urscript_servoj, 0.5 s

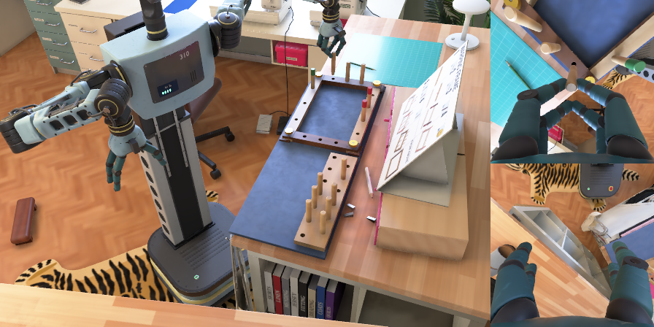R joints 115 69 -87 110 109 -111 -45, 401 -300 1218, 0 0 -100, 0 100 0, 112, tips 19 -66 131, 19 66 131, -19 66 131, -19 -66 131. L joints 76 133 -83 106 -83 82 -132, 174 624 1060, 2 3 -100, -27 -96 -3, 8, tips 19 11 129, 19 -13 131, -19 -5 128, -19 5 128. Torso joints 767. Base. Camera 1310 -572 2049, -61 40 -69, 62 78 -9
servoj([2.0052, 1.1970, -1.5151, 1.9226, 1.8955, -1.9427, -0.7787]) # right
rq_move(0) # right
set_thumb([0.019, -0.066, 0.131]) # right
set_index([0.019, 0.066, 0.131]) # right
set_middle([-0.019, 0.066, 0.131]) # right
set_ring([-0.019, -0.066, 0.131]) # right
servoj([1.3292, 2.3142, -1.4527, 1.8526, -1.4528, 1.4385, -2.3020]) # left
rq_move(236) # left
set_thumb([0.019, 0.011, 0.129]) # left
set_index([0.019, -0.013, 0.131]) # left
set_middle([-0.019, -0.005, 0.128]) # left
set_ring([-0.019, 0.005, 0.128]) # left
set_torso([0.767])
set_base([0.000, 0.000, 0.0000])

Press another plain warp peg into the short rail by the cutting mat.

servoj([1.3268, 2.3210, -1.4511, 1.8619, -1.4583, 1.4356, -2.2985]) # left
rq_move(255) # left
set_thumb([0.018, -0.011, 0.117]) # left
set_index([0.019, 0.026, 0.102]) # left
set_middle([-0.019, 0.024, 0.106]) # left
set_ring([-0.019, -0.025, 0.105]) # left
set_base([0.000, 0.000, 0.0001])
